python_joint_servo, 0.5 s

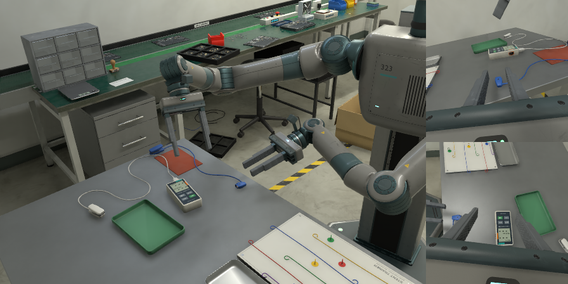R joints 46 64 -20 96 -83 89 -39, 617 -437 174, 32 52 -79, 87 -49 3, 90. L joints 52 -18 -100 102 -21 -97 -97, 464 -334 61, 87 -41 -27, -42 -91 0, 40. Torso joints 632. Camera 1336 285 782, -65 -58 -50, -64 77 -5
right.servo_j([0.796, 1.113, -0.354, 1.667, -1.456, 1.559, -0.682])
right.gripper.move(0.090)
left.servo_j([0.907, -0.309, -1.753, 1.776, -0.358, -1.694, -1.701])
left.gripper.move(0.040)
torso.move(0.632)

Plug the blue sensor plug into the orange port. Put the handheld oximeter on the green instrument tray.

right.servo_j([0.905, 0.941, -0.527, 1.410, -1.605, 1.646, -0.941])
left.servo_j([0.902, -0.308, -1.761, 1.742, -0.363, -1.660, -1.685])
